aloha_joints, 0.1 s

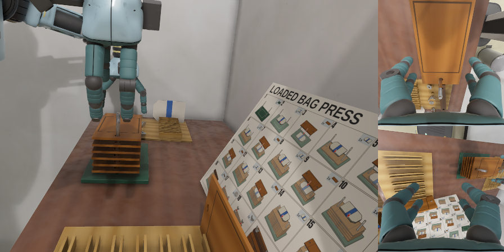R joints 86 68 -74 104 111 -90 -58, 449 -248 265, -4 38 -93, -10 92 38, 78, tips 19 -48 132, 19 46 131, -19 46 132, -19 -46 132. L joints 71 46 -76 118 -101 97 -106, 404 141 155, 0 0 -100, -100 -8 0, 104, tips 19 60 131, 19 -60 131, -19 -59 131, -19 60 131. Torso joints 739. Base. Camera 517 -639 333, 10 96 -27, 99 -7 10
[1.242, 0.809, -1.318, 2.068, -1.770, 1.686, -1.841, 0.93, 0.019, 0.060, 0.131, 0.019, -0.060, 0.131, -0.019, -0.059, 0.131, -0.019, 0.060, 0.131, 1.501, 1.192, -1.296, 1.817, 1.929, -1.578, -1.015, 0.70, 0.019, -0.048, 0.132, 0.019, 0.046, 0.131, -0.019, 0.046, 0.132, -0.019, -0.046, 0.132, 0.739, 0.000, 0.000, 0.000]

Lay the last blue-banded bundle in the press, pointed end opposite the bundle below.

[1.306, 0.858, -1.244, 2.073, -1.668, 1.763, -1.771, 0.74, 0.019, 0.047, 0.131, 0.019, -0.048, 0.131, -0.019, -0.048, 0.131, -0.019, 0.049, 0.131, 1.501, 1.192, -1.296, 1.818, 1.929, -1.578, -1.015, 0.96, 0.019, -0.061, 0.131, 0.019, 0.061, 0.131, -0.019, 0.061, 0.131, -0.019, -0.062, 0.131, 0.739, 0.000, 0.000, 0.000]
